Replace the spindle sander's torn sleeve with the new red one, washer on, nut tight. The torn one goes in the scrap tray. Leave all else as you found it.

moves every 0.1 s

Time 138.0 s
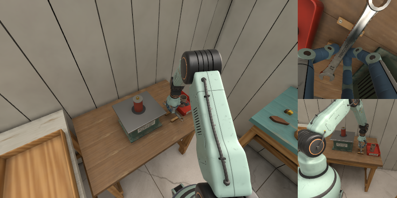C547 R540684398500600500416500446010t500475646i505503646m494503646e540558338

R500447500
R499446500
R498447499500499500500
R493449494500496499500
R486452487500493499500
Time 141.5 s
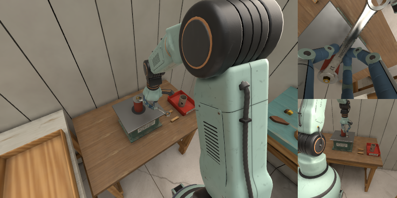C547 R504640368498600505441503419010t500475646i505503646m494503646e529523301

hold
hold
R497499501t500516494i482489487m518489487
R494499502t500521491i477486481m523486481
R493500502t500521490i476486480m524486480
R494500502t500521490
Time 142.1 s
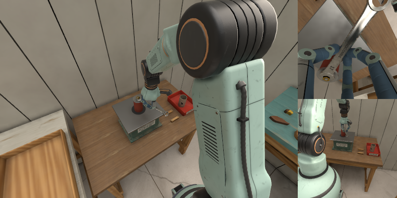C547 R502640368498600505441503419009t500475646i505503646m495503646e528523301

R494499498500506500500
R492499494500512500500
R491499492500514500500
R491499492500514500500
R490500493500514500500
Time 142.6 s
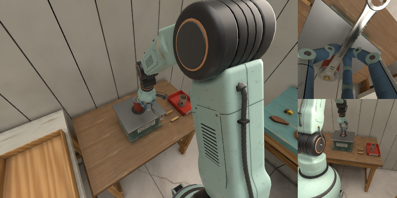C547 R497639365499600505425503434009t500475646i505503646m495503646e527523300

R490500493500514500500
R489500493500514500500
R489500494500514500500
R488500494500514501500
R488500495500514501500
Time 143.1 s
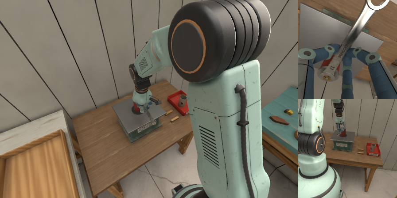C547 R492640362500600505410502457009t500475646i505503645m495503645e524523299

R488500496500514500500
R487500496500514500500
R486499496500515500500
R486499497499515500500
R486500498499514500500
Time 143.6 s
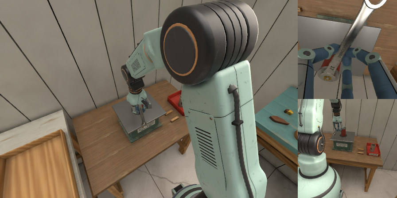C547 R486640360502600505402503483009t500474646i505502645m495502645e522524299

R486500499500514501500
R486499499500514501500
R485499500500514500500
R485500501500515500500
R485500501500515501500
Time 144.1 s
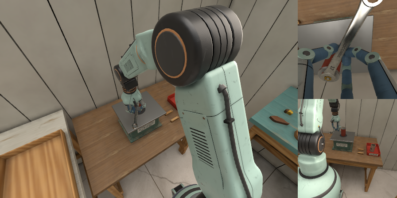C547 R480640361503600504401503510009t500473646i505500645m495501645e518526301

R485500502500514501500
R484499503501514500500
R484499504501515500500
R484499504500514501500
R488500503500508501500t500525489
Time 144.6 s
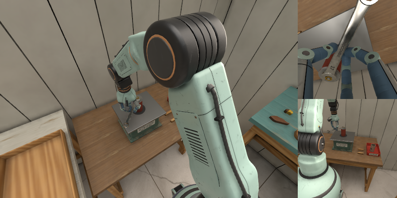C547 R475640362505600503406503533010t500471647i505499645m495500645e515528303

hold
hold
R496499500500498501500
R497499499500496501500
R499499499500495501500
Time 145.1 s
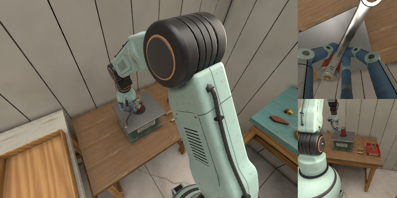C547 R475640362504600503405503531010t500472647i505499645m495500645e515528303

R501499498500495501500
R501500498501495501500
R502500498501495500500
R502499499500496500500
hold
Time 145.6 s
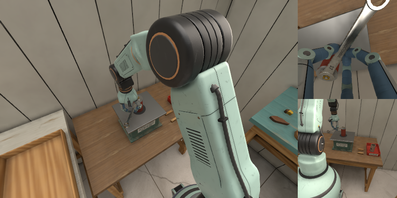C547 R476639362503600504403502523008t500474646i505502645m495502645e516527302

R500500499
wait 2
R500500498
R500500496
R500499492
R500499490
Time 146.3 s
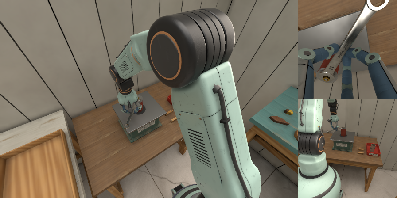C547 R476640359503600504403502523008t500474646i504502645m495502645e517527301

R500498489
R500496489
R500489493
R501482498
R506479503499498500500
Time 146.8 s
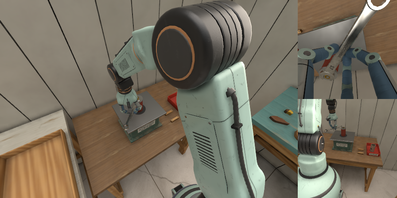C547 R477634356503600504403502523008t500474646i505502645m495502645e519524297

R513480508499494500500
R526484517500490500500
R538489524500488500500
R544494527500486499500t500522490
R545499528500486499500
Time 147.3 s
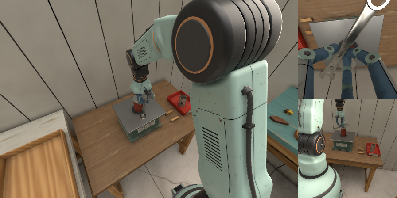C547 R494628367502600504400502501008t500474646i505502645m495502645e526521297

R545503528500486499500
R545506528500485500500
R545509528500485500500
R544513527500486499500
R543517527501486499500
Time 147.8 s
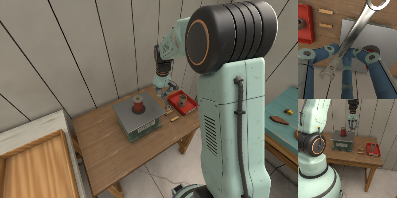C547 R519633383501600503403502474008t500474646i505502645m495502645e532525306

R542521526501485499500
R539525524501485499500
R535531522501486499500
R529539518501487499500
R522544514500488499500
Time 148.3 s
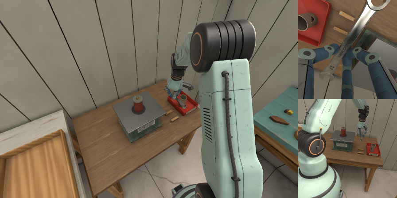C547 R538650395501600504414503450008t500474646i505502645m495502645e539535321

R513549508500492500500
R506552503501497500500
R501554500
R499553500
R499552500
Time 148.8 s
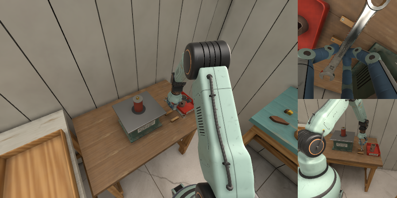C547 R541680397501600504416503445008t500474646i505502645m495502645e540551334

R500548499
R500537499
R500525499
R500512499
R500503500
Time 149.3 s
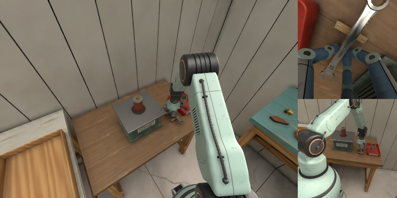C547 R541695397501600505416503445008t500474646i505502645m495502645e540563341

hold
hold
R500506500502499499500
R499513500
R499513499502500499500
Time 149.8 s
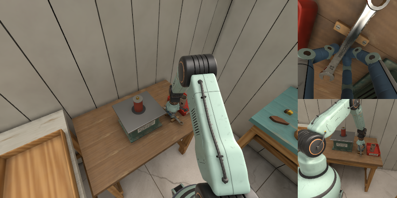C547 R540698397502600507417505445008t500474646i505502645m495502645e539565342

R500509500
hold
hold
hold
R500501500t500517493i482490487m519490487
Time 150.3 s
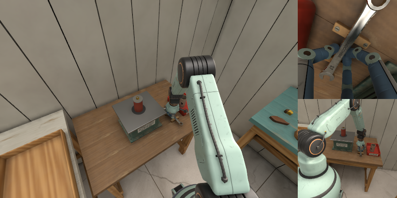C547 R541700397502600508417506445008t500474646i505502645m495502645e539566342

Rt500506498i493496496m507496496
Rt500499500i501500500m499500500
Rt500497500i502501500m497501500
R500499500t500495500i504502500m496502500
R500498500t500483499i522513500m479513500
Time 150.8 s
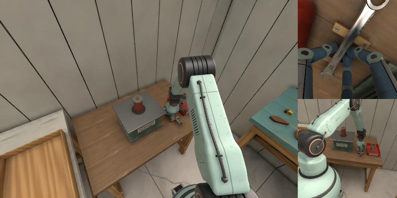C547 R541700397502600508417506445017t500469647i508504646m491504646e539566342

R500495500t500471499i532519501m469518501
R500493500t500472500i535521501m466521501
R500491499t500485500i529516500
R500489498499500500500t500499500i525513500m485509499
R500485500t500506500i512507499m494503499
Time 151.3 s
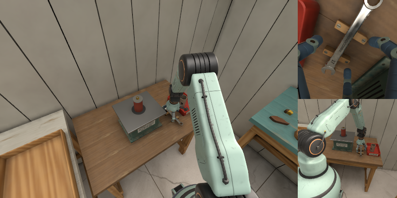C547 R540695397502600507417506445093t500443646i547527646m455526647e539563341

R500482500t500505500i502501500
R500472500i497499500
R500462500
R500457500
R500455500
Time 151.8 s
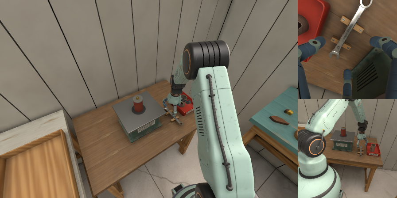C547 R540676397502600508417506445091t500447646i546527646m454526646e539551334

R500459500
R502464499499500500500
R507471494497500501500
R512476490496500501500
R514484488495500501500
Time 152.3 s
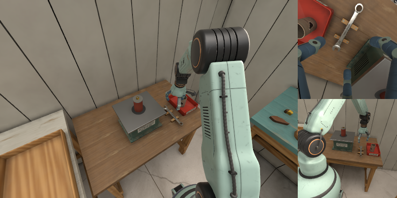C547 R544659394501600504417503445091t500447646i546527646m454526646e541540326

R513492489495500501500
R507497494
hold
hold
hold
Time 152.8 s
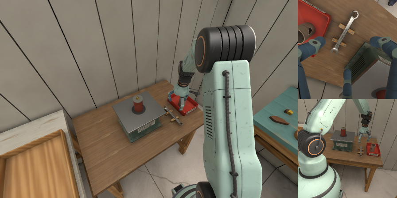C547 R547657391501600500417500445091t500447646i546527646m454526646e543539325

hold
hold
hold
hold
hold
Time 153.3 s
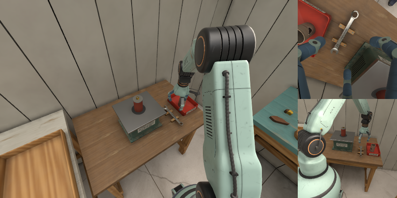C547 R547658391501600500417500445091t500447646i546527646m454526646e543539325

done
